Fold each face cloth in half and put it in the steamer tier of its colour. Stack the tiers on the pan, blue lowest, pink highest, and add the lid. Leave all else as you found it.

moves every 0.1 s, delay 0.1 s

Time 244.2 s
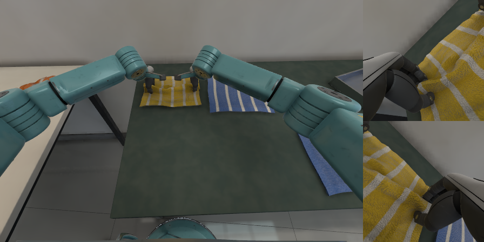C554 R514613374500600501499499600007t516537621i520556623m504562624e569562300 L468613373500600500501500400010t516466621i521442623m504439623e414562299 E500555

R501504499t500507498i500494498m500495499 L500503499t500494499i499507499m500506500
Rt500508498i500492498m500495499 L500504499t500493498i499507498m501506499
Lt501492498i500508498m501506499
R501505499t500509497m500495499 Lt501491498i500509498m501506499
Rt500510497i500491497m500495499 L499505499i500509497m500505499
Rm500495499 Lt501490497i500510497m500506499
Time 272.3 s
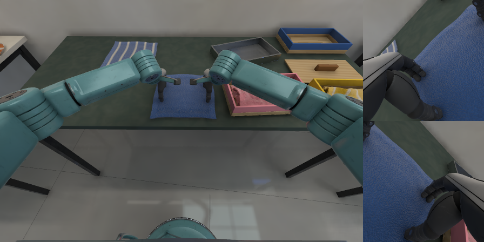C554 R527614368500600501503499600070t515504624i521589626m504589625e582565296 L480614369500600501497501400070t515496624i521411625m504411625e420563300 E500555

Ri500497499
Rm500495500
Rt500502500i500495500m500495500 Lt500494500i500506500m500505500
Rt500501500i500494500 Lt500494500i500506500
Ri500494500m500495500
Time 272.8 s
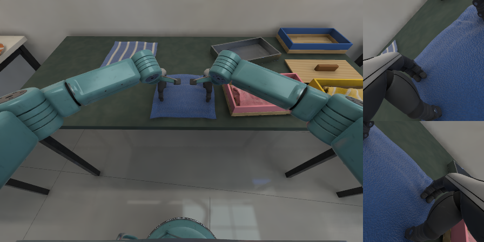C554 R527613368500600501503499600066t515505624i521585625m504587625e582565296 L480614370500600501497501400064t515493624i521416625m504412625e420563300 E500555

Ri500495500m500495500 Lt500494500i500505500m500505500
R500505499i500495500 Lt501494500i500505500
Ri500495500m500495500 Lt501494500i500505500
Ri500495500 Li500505500m501500500
Ri500495500 L500505499t500494500i500505500
Ri500495500m501500500 Li500505500
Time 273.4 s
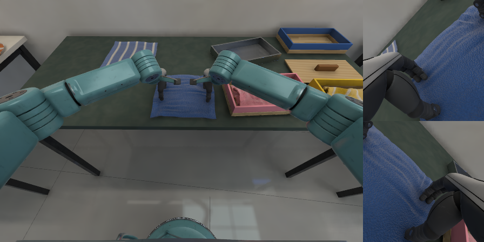C554 R527614368500600501503499600062t515504624i521578625m504585625e582565296 L480614370500600501497501400058t515490624i521421626m504413625e420563300 E500555

Ri500495500 L500504499
Ri500495500 Lt500496500i500502499m500501500
Ri500495500 Lt501489500i500507499m500504500
R500504499i500495500 Lt501482498i500511498m500506499
Ri500494500 Lt502480498i500512499m500507500
R500505499 Lt502481497i500511498m500508499
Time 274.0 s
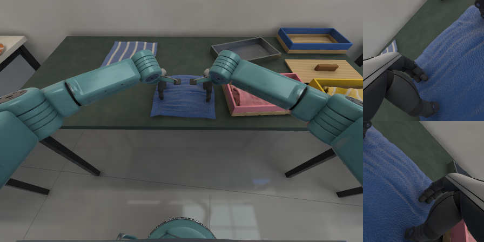C554 R527613368500600501503499600061t515504624i521575626m504585625e582565296 L480614369500600501497501400047t515483624i521426625m504416625e420563300 E500555

Rt500503500i500498499 Lt501485497i500511498m500508499
Rt501511500i499493498m500497500 Lt500489498i500509499m500509500
Rt501518500i499489498m500495500 Lt500492499i500507499m500509500
R500504499t501523499i499486498m500493500 L500504499t500494499i499506499m500508500
Rt501520498i500489498m500492499 L500505499t500494499i499507499m500509499
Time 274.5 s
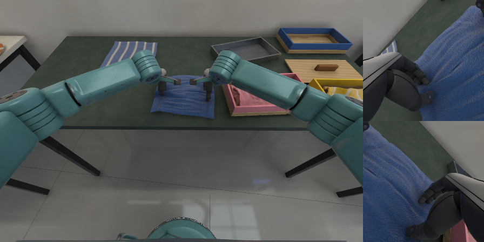C554 R527613368500600501503499600047t515513624i521566624m504583625e582565296 L480614370500600501497501400018t516464621i521439623m504424625e420563300 E500555

Rt501518497i500491498m500491499 Li500507499m500508499
Rt501515497i500492498m500490499 Lt501494499i500507499m500508499
Ri500493499m500490499 Lt501493498i500507498m500508499
R500504499499500500500t501509498i500494499m500491499 L499505498t501492498i500508498m500507499
Rt500506499i500495499m500491499 Lt501491497
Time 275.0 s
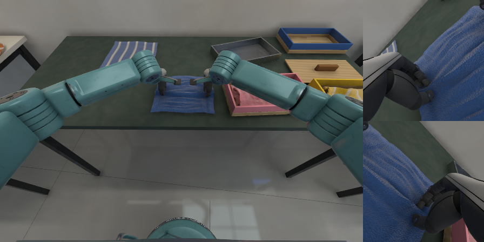C554 R527614368500600501503499600017t516532622i521554622m504575624e582565296 L480614370501600501497501400012t516463622i521441624m504432624e420563300 E500555

R500505499t500506499i500495499m500491499 Li500509498m500504500
Rt500506499i500495499m500491499 Lt501491497m500504499
Rt500507498i500495499m500492499 Li499509497
Rt501508498i500495499m500492499 L500505499t500490497i499510497
Rt501509498i499494499m500492499 Lm500502500
Rm500492499 Lt501490497m500502500
R501505498t501510497i499494498m500491498 Lt501489496m500502500
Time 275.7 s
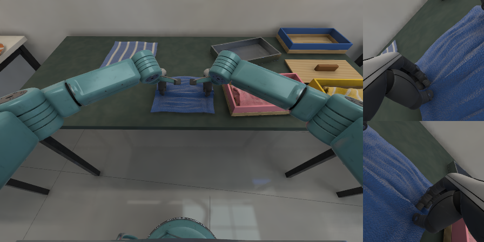C554 R527614368500600501503499600012t516532622i521551623m504569625e582565296 L480614370501600501497501400008t516462622i521442624m504436623e421563300 E500555

R501505498t501512497i500493498 Li499511497m500503500
Ri500492498m500492499
R501504499 L499504499
Rt501513496i499491496m500494499 Lt501488496i500512496
Ri499490496m500494498 L499505499m500502500
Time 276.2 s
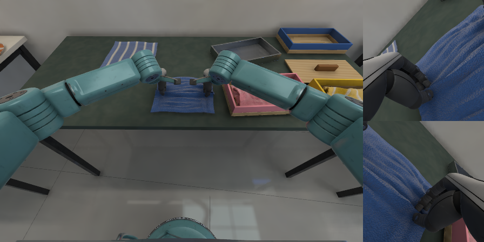C554 R526614368500600501503499600009t515533623i521550624m504563625e582565296 L480613370501600501497501400006t516462622i521443625m504438624e420563300 E500555

R501505499t501514496
Lt501487496
Rm500496499 Li499512496m500502499
Rt502515496i500489496 L500505499
Rm500496500 Li499513495m500503499
L500504499t500487495
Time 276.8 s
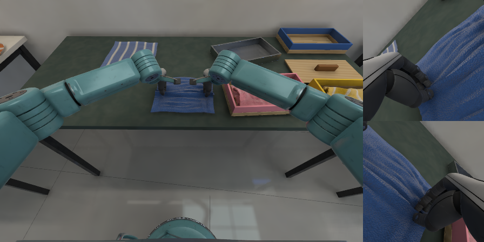C554 R526614368500600501503499600006t515534623i521550625m504560624e582565296 L480613370501600501497501400005t517461623i522443625m504439624e420563300 E500555

R502505500t501516495i498488495m500495499
hold
R502504500i497488495
Ri498487495
Rt502517495
Rm500496498
Rt501518495m500495499
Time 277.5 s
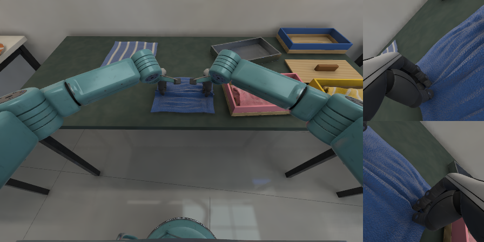C554 R526613368500600500503500600003t516534624i526547625m504557624e582565296 L480613370501600501497501400004t517461623i522443625m504440624e420563300 E500555

Rt501518494
R501505500
Rt501519494m501496499
R501503500 L500503500
R501501500 L500501500499501501500
R501498500i493489495m500495498 L500498500
R501495500 L500495500
R501492500i495488494 L500492500
